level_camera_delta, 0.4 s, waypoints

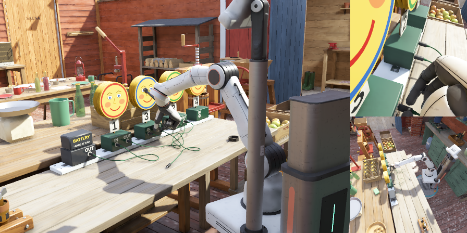R -95 559 1812, -37 91 18, 69 14 71, 4, tips 23 48 155, 26 83 158, 9 63 91, -15 61 80, -31 59 73. Base. Camera 609, -1 26 97, 100 3 0

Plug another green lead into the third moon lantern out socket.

R500500500500500500498t502504499i500500498m499498514r500496513l501496511 B500500500
